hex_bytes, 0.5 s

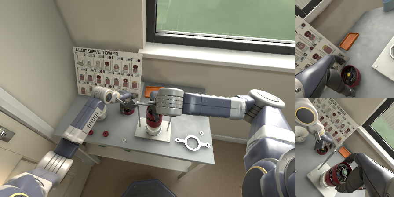R 31 481 315, 0 100 -1, -9 1 100, 70, tips 15 5 125, 23 90 125, 6 90 125, -10 42 56, -22 42 51. L -120 630 443, 1 100 0, -50 0 -87, 92, tips 15 6 124, 24 -100 125, 7 -101 125, -10 -40 66, -21 -39 60. Base. Head -5 52. Camera 684, 0 79 62, 100 0 0

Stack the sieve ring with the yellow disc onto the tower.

8147F788B8008008006C28008008008008008008008008008008008008008008008087F98F18008008000C4800800800800800800800800800800800800800800800800800800800800
